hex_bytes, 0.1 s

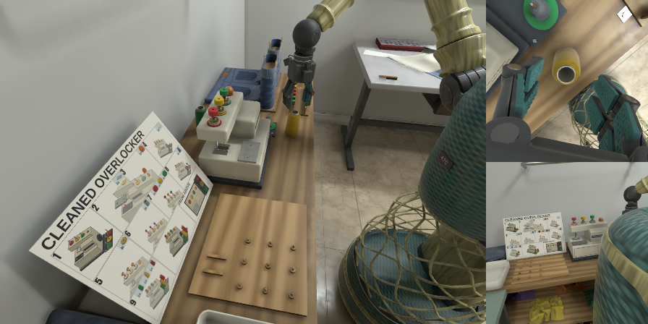R 202 470 876, 1 100 0, 96 0 28, 68. Base. Camera 617, 0 66 75, 100 0 0

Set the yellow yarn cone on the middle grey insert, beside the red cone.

803800848800800800658800800800
